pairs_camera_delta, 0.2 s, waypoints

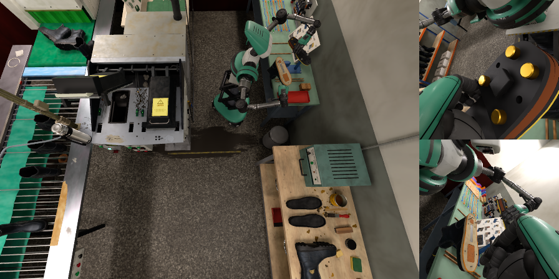R 594 -413 1398, 26 -15 95, 1 -99 -16, 0, tips 21 44 80, 18 48 125, 7 44 74, -10 40 66, -22 38 60. L 837 -860 1562, 6 39 92, 79 -58 19, 80, tips 18 -2 125, 21 -97 126, 5 -97 125, -13 -99 122, -28 -94 107. Base. Camera 2448, 1 -27 -96

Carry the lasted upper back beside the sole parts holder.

R: position x=-1 y=+0 z=-1 rotation rx=+0.2 ry=+0.2 rz=+0.0 thumb thumb_x=+1 thumb_y=+1 thumb_z=+0 index index_x=+0 index_y=+0 index_z=+0 middle middle_x=+0 middle_y=+0 middle_z=+0 ring ring_x=+0 ring_y=+0 ring_z=+0 little little_x=+0 little_y=+0 little_z=+0 | L: position x=+34 y=-26 z=+12 rotation rx=+0.1 ry=-3.4 rz=-12.9 grip=-14 thumb thumb_x=+1 thumb_y=-54 thumb_z=-12 index index_x=-1 index_y=+28 index_z=+1 middle middle_x=+0 middle_y=+16 middle_z=-1 ring ring_x=+0 ring_y=+6 ring_z=+0 little little_x=+0 little_y=-1 little_z=+0 | base forward=+0 left=+0 turn_left=+0.0
